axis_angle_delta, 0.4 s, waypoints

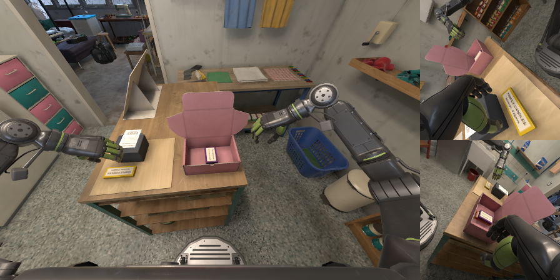R 463 -207 159, 1 9 -100, 7 99 9, 35, tips 15 21 124, 21 72 125, 4 72 125, -12 73 121, -27 75 109. L 402 389 116, 27 1 -96, -7 100 -1, 64, tips 15 -7 124, 21 -87 125, 4 -86 125, -13 -87 122, -28 -88 109. Base. Head 0 48. Camera 102 1 564, 67 0 -74, 0 -100 0

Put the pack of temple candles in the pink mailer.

right position: -0.1 0.0 0.0; rotation: 0.17 -0.91 0.38 0.3; gripper: 3.6; thumb: -0.1 0.1 0.0; index: 0.0 0.1 0.0; middle: 0.0 0.0 0.0; ring: 0.0 0.0 0.0; little: 0.0 0.0 0.0
left position: -0.1 0.1 0.0; gripper: 7.0; thumb: 0.0 0.5 0.1; index: 0.0 -0.7 -0.1; middle: 0.0 -0.3 0.0; ring: 0.0 0.0 0.0; little: 0.0 0.0 0.0
base: 0.0 0.0 0.0
